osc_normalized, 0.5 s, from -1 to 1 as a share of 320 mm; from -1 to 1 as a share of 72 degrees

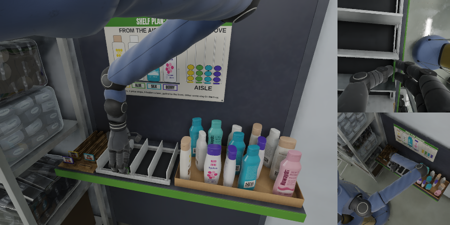R 627 -73 49, -4 1 -100, -100 0 4, 0, tips 0 -11 176, 15 11 177, -15 11 178. Base. Camera 59 -416 605, 87 23 -45, 24 -97 -2

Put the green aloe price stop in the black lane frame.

[-0.001, 0.001, 0.001, 0.000, 0.000, 0.000, 0.87, 0.000, -0.030, 0.006, 0.000, 0.022, 0.005, 0.000, 0.028, 0.005, 0.000, 0.000, 0.000]
